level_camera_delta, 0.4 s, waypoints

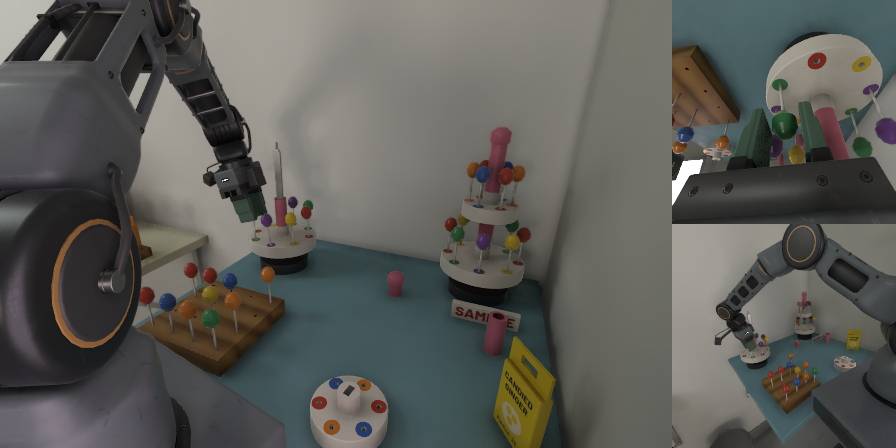R -183 246 709, 26 96 -10, 36 0 93, 31. Base. Camera 385, 0 36 93, 100 1 0

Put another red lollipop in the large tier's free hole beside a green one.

R499470496 B500500500
